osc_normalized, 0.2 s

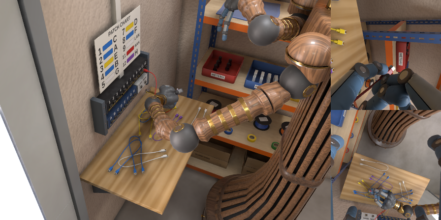R 356 -165 592, -19 15 -97, 43 90 5, 195, tips 0 -110 179, 109 0 179, 0 109 179, -109 0 179. L 612 -93 191, -16 -92 -35, 64 -37 68, 0, tips 0 -19 148, 9 2 178, 0 24 109, -17 -4 180. Base. Camera 266 1226 1254, 22 -72 -66, -94 -34 5

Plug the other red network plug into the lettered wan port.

[0.000, 0.000, 0.000, 0.000, 0.000, 0.000, -1.00, 0.000, 0.000, 0.000, 0.000, 0.000, 0.000, 0.000, 0.000, 0.000, 0.000, 0.000, 0.000, 0.047, 0.030, 0.053, -0.084, 0.146, 0.160, 1.00, 0.000, 0.000, 0.000, 0.000, 0.000, 0.000, 0.000, 0.000, 0.000, 0.000, 0.000, 0.000, 0.000, 0.000, 0.000]
